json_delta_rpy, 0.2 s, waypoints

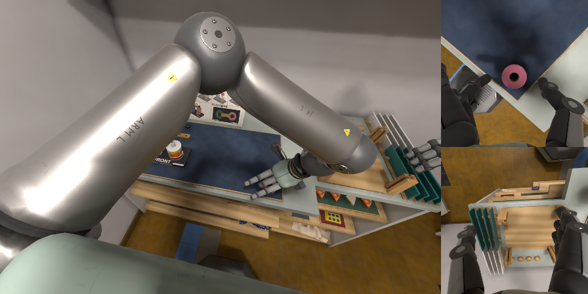R 472 -504 240, 0 0 -100, 0 100 0, 126, tips 0 -75 145, 23 74 147, 0 74 147, -23 74 147. L 450 -109 74, 27 22 -94, 61 -79 0, 77, tips 0 48 145, 23 -102 129, 0 -47 146, -23 -100 132. Base. Head 12 50. Camera 130 12 596, 63 13 -77, 20 -98 0

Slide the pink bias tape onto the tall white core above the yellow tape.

{"right": {"position": {"x": 0.0, "y": -0.5, "z": -0.1}, "rotation": {"roll": 0.0, "pitch": -0.1, "yaw": 0.0}}, "left": {"position": {"x": -0.3, "y": -0.3, "z": -9.3}, "grip": 0.58, "thumb": {"thumb_x": 0.0, "thumb_y": -2.5, "thumb_z": 0.0}, "index": {"index_x": 0.0, "index_y": 0.1, "index_z": 0.0}, "middle": {"middle_x": 0.0, "middle_y": 3.5, "middle_z": 0.0}, "ring": {"ring_x": 0.0, "ring_y": -3.5, "ring_z": -3.3}}, "base": {"forward": 0.0, "left": -0.1, "turn_left": 0.0}, "head": {"pan": -0.1, "tilt": 0.0}}
